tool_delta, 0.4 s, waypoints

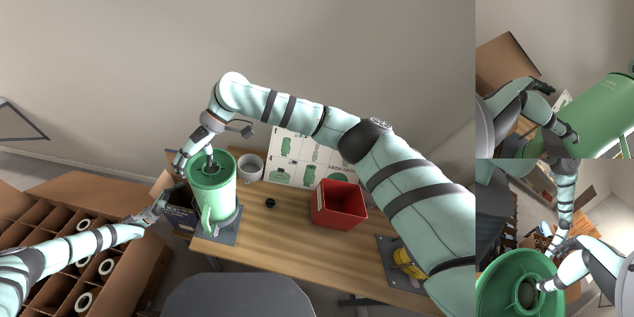R -107 353 275, -12 99 -9, -80 -15 -58, 59, tips 13 4 105, 18 75 105, 4 75 105. L -205 552 306, 95 -31 -5, -3 5 -100, 81, tips 13 11 103, 17 -85 105, 3 -90 105. Base. Head 0 45. Camera 735, 0 75 66, 100 0 0

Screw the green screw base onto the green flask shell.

R524498499500510437501t500499500i500500500m500500500 L500500500t500499500i500496499m500500500 B500500500
